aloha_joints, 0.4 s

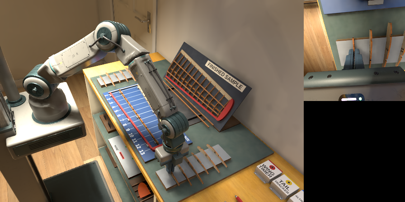R joints 34 50 -33 88 32 51 11, 389 -477 53, 0 0 -100, 100 1 0, 3. Torso joints 540. Base. Camera 66 -926 801, 37 69 -62, 89 -46 2
[0.593, 0.879, -0.578, 1.531, 0.565, 0.897, 0.199, 0.02, 0.540, 0.000, 0.000, 0.000]

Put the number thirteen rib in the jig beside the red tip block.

[0.574, 0.789, -0.549, 1.575, 0.487, 0.915, 0.045, 0.00, 0.540, 0.000, 0.000, 0.000]
